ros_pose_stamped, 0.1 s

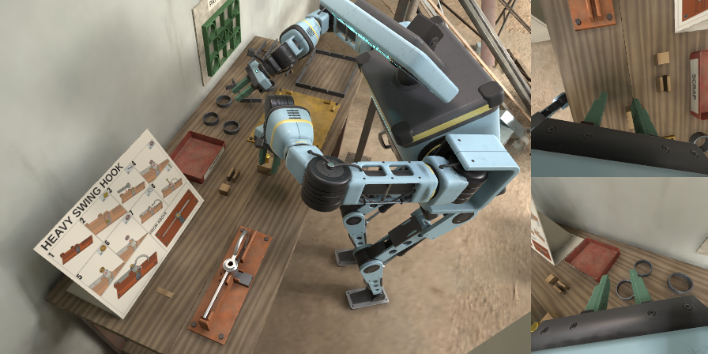R 551 -326 160, 80 14 -58, 18 -98 0, 35. L 483 -12 122, 15 14 -98, 62 -79 -1, 42. Base. Camera 604 755 1001, -9 -63 -77, -99 14 1
right_pose: {position: {x: 0.5505, y: -0.3264, z: 0.1601}, orientation: {x: -0.885, y: -0.079, z: -0.457, w: 0.041}}
right_gripper: {position: 0.0347}
left_pose: {position: {x: 0.4832, y: -0.0120, z: 0.1219}, orientation: {x: -0.941, y: -0.324, z: -0.094, w: 0.040}}
left_gripper: {position: 0.0418}
base: {forward: 0.0000, left: 0.0000, turn_left: 0.000}

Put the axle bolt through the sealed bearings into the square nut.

right_pose: {position: {x: 0.5507, y: -0.3265, z: 0.1600}, orientation: {x: -0.885, y: -0.079, z: -0.457, w: 0.041}}
left_pose: {position: {x: 0.4794, y: -0.0624, z: 0.1208}, orientation: {x: -0.955, y: -0.292, z: -0.042, w: 0.018}}
